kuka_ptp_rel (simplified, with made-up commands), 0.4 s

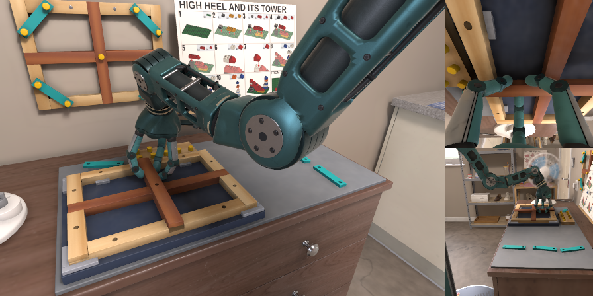R joints 4 22 82 -22 -76 -126, 558 -45 54, 7 17 -98, -58 81 10, 32, tips 0 -22 152, 20 11 152, -24 14 154. Torso joints 807. Base. Camera 102 296 386, 55 -71 -44, -78 -62 3

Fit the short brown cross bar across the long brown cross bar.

PTP_REL {A1 0.24, A2 -0.01, A3 -0.12, A4 0.09, A5 0.23, A6 -0.16}
GRIP(17.4)
